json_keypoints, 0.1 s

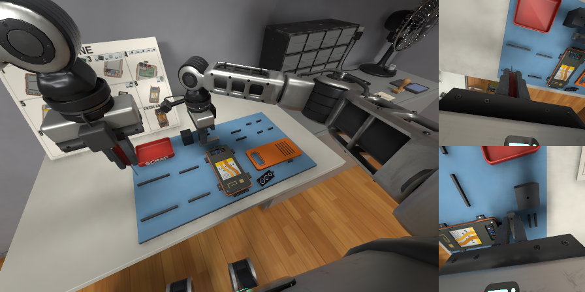R 488 -61 40, 0 0 -100, 99 16 0, 11. L 348 107 155, 0 0 -100, 16 -99 0, 12. Base. Head -15 47. Camera 117 -20 405, 65 -17 -74, -26 -97 0
{"right": {"points": [487.8, -60.9, 160.1, 472.6, -63.9, 40.1, 502.7, -59.0, 40.1]}, "left": {"points": [348.0, 106.8, 275.1, 350.9, 90.9, 155.1, 345.7, 122.6, 155.1]}, "base": [0.0, 0.0, 0.000], "head": [-0.260, 0.828]}

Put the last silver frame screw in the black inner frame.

{"right": {"points": [487.8, -61.0, 157.0, 472.7, -63.9, 37.0, 502.8, -59.1, 37.0]}, "left": {"points": [347.8, 106.9, 275.2, 349.8, 96.9, 155.3, 346.6, 116.6, 155.2]}, "base": [-0.1, -0.1, 0.000], "head": [-0.262, 0.828]}
